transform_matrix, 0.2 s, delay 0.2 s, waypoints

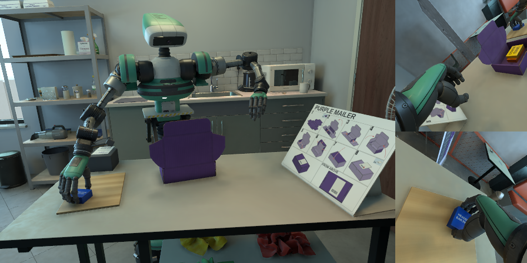R 599 -412 27, -1 -1 -100, 90 -44 -1, 54, tips 16 12 124, 21 81 126, 4 81 125, -13 81 122, -27 79 109. L 459 322 210, 34 -25 -91, -75 51 -42, 32, tips 15 -24 124, 21 -70 125, 4 -70 125, -12 -71 121, -28 -73 109. Base. Camera 1509 -209 456, -94 24 -25, 26 97 -5
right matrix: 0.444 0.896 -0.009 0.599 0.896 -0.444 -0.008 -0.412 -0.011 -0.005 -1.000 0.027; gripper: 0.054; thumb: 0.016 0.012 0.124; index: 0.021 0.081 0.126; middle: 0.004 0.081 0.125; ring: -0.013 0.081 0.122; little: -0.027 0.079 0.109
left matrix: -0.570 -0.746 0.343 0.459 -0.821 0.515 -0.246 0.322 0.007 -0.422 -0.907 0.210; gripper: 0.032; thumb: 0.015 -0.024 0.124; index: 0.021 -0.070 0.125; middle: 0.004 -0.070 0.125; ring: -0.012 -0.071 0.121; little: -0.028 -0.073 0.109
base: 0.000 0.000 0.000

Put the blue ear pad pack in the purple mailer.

right matrix: 0.444 0.896 -0.009 0.599 0.896 -0.444 -0.008 -0.412 -0.011 -0.005 -1.000 0.028; gripper: 0.040; thumb: 0.015 0.021 0.123; index: 0.021 0.075 0.125; middle: 0.004 0.079 0.125; ring: -0.013 0.079 0.122; little: -0.027 0.077 0.109
left matrix: -0.580 -0.742 0.336 0.459 -0.815 0.527 -0.243 0.322 0.003 -0.415 -0.910 0.210; thumb: 0.015 -0.023 0.124
